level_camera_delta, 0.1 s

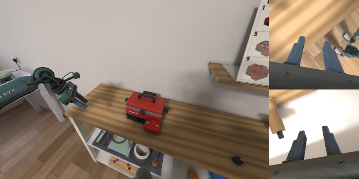R 671 385 297, 21 45 87, -94 -16 31, 32. L -262 368 388, 47 87 16, 32 0 -95, 36. Base. Head 4 36. Camera 524, 0 58 81, 100 0 0

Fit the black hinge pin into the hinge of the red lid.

R561502495514499480500 L500500500 B500500500 E500501
